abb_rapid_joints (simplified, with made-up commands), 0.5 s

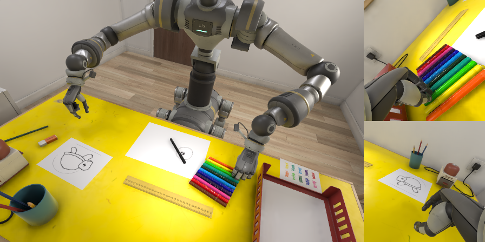R joints 45 61 -26 97 -115 51 -151, 654 -346 810, 0 34 -94, 100 -8 -4, 15, tips 13 20 104, 13 60 106, 5 36 62, -8 34 56, -18 33 50. L joints 83 67 -85 103 44 -40 48, 640 308 767, 0 0 -100, -99 14 0, 0, tips 13 -34 105, 20 -42 105, 5 -43 106, -9 -34 55, -18 -33 50. Torso joints 167. Camera 1059 207 1330, -71 -21 -67, -36 93 9
T_ROB_R: MoveAbsJ [44.7,61.4,-26.2,96.6,-114.8,50.5,-150.8], v10, fine, tool0;
T_ROB_R: g_MoveTo 15.3;
T_ROB_R: Set_thumb [12.6,20.3,104.4];
T_ROB_R: Set_index [12.7,59.9,105.6];
T_ROB_R: Set_middle [5.3,36.4,62.0];
T_ROB_R: Set_ring [-8.4,34.2,55.5];
T_ROB_R: Set_little [-18.2,32.8,50.2];
T_ROB_L: MoveAbsJ [82.8,67.1,-85.0,103.2,43.7,-40.4,47.6], v10, fine, tool0;
T_ROB_L: g_MoveTo 0.0;
T_ROB_L: Set_thumb [12.7,-33.8,105.0];
T_ROB_L: Set_index [19.9,-42.2,105.5];
T_ROB_L: Set_middle [5.2,-42.6,105.8];
T_ROB_L: Set_ring [-8.6,-33.7,55.4];
T_ROB_L: Set_little [-18.3,-32.9,49.9];
Set_torso [166.9];

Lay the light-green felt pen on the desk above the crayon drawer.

T_ROB_R: g_MoveTo 15.1;
T_ROB_R: Set_thumb [12.8,20.2,104.4];
T_ROB_R: Set_index [12.6,59.6,105.6];
T_ROB_R: Set_middle [5.3,36.4,62.1];
T_ROB_R: Set_ring [-8.4,34.2,55.7];
T_ROB_R: Set_little [-17.8,33.1,49.9];
T_ROB_L: MoveAbsJ [82.4,66.9,-85.0,102.7,43.3,-40.0,47.8], v10, fine, tool0;
T_ROB_L: Set_thumb [12.7,-38.8,102.9];
T_ROB_L: Set_index [19.3,-40.1,104.7];
T_ROB_L: Set_middle [5.2,-40.7,103.9];
T_ROB_L: Set_ring [-8.6,-34.2,51.8];
T_ROB_L: Set_little [-18.0,-34.0,46.3];
